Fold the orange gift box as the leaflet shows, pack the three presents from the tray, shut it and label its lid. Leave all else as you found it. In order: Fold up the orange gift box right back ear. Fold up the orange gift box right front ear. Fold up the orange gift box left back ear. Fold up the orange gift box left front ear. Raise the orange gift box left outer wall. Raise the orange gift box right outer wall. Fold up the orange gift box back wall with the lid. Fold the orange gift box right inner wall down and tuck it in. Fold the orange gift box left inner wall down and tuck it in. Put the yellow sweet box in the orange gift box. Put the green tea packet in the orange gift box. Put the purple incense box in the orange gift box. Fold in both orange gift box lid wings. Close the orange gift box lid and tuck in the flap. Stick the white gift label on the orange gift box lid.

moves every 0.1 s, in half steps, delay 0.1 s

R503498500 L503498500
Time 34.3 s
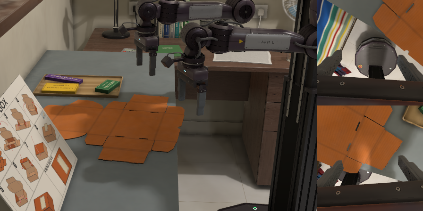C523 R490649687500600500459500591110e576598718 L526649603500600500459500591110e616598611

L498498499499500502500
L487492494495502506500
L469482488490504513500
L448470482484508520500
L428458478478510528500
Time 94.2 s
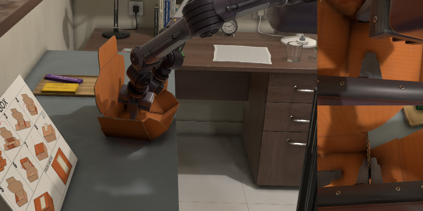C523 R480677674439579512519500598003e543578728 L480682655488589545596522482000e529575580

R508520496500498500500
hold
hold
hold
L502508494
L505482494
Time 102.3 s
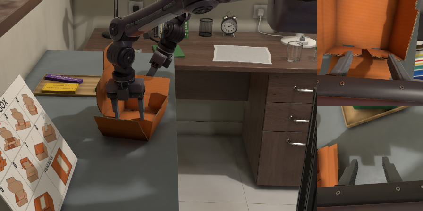C523 R491670715455589496519514597048e568571765 L480666619512599512598490482069e526558576

hold
R499498494
R501496493
hold
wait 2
R500508500499500502489
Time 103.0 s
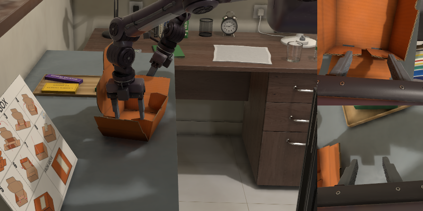C523 R491670715455589496519514597048e568571765 L480666619512599512598490482069e526558576

R503518502496502502468
R506526505494504501500
R505530507493504502460
R502526501493504502500
R499518494493502502486
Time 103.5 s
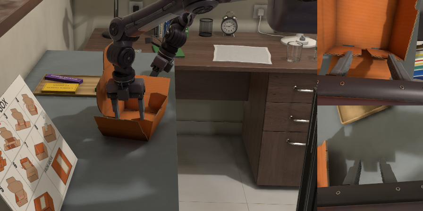C523 R492677716453588493521520596021e570574766 L480666619512599512598490482069e526558576

R494500482493502502500
R492484475496502502535
R488468473503500500500
R491460473507500498521e477486490
R491454460507500498500e471486485
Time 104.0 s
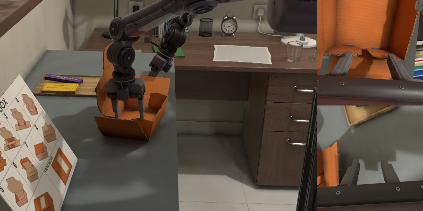C523 R490672711453588492522521595049e568573764 L480666619512599512598490482069e526558576

R488452447506500499500e468492479
R486454440e464494474
R486460438
R484464436497500500500
R486470438494500501500
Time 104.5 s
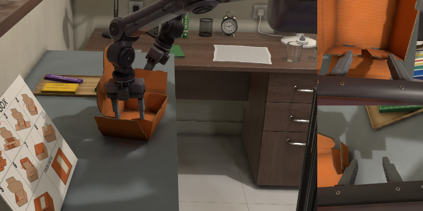C523 R486660695453588493522519596049e560571758 L480666619512599512598490482069e526558576

R486480438490500503500
R486490438488500503500
R486502443485500503500e485510480
R489510450485500503500
R491520457488500503500
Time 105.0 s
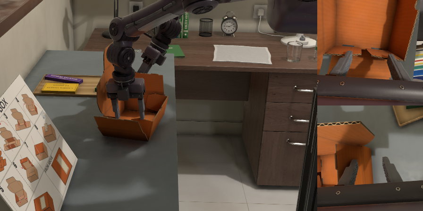C523 R483658680450585483522531593048e555574753 L480666619512599512598490482069e526558576

R493526464492498501497
R495528471
R496528473501500498489
R496528476507500498500 L515534491
R496528479512500497488 L515530491
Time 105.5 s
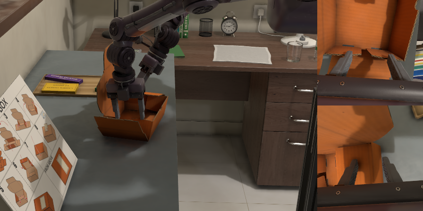C523 R481664673450584481521533592038e553579747 L480666619512599512598490482069e526558576

R495534491521500496500 L515522491
R495540493527500496500 L515516491
R496542499530500498500e470508438 L513508493
R499542502530500498500 L512502494
R499550504524500499500 L508498496
